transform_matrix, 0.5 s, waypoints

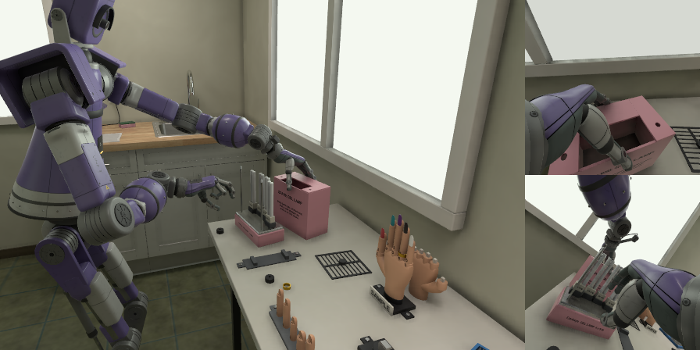R 399 15 137, 64 5 -76, 76 7 64, 48, tips 14 15 124, 24 78 125, 6 78 125, -10 40 66. L 677 52 166, 21 -45 -87, -91 -41 0, 96, tips 16 11 123, 21 -103 125, 4 -100 126, -13 -100 122. Base. Camera 348 -1075 607, 16 93 -33, 99 -16 0
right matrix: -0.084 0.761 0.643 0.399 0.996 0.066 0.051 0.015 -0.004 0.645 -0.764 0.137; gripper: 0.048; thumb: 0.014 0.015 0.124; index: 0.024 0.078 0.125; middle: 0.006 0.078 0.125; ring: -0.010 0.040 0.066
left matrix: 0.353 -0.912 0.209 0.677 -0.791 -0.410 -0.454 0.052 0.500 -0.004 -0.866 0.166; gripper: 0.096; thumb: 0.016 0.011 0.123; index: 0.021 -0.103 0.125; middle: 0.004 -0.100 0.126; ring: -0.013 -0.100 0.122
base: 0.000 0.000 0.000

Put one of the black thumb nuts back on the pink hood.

right thumb: 0.015 0.015 0.124; middle: 0.006 0.079 0.125; ring: -0.010 0.041 0.065
left matrix: 0.357 -0.912 0.203 0.678 -0.790 -0.410 -0.456 0.053 0.499 0.002 -0.867 0.179; gripper: 0.083; thumb: 0.014 -0.025 0.127; index: 0.020 -0.086 0.129; middle: 0.005 -0.087 0.126; ring: -0.012 -0.093 0.123
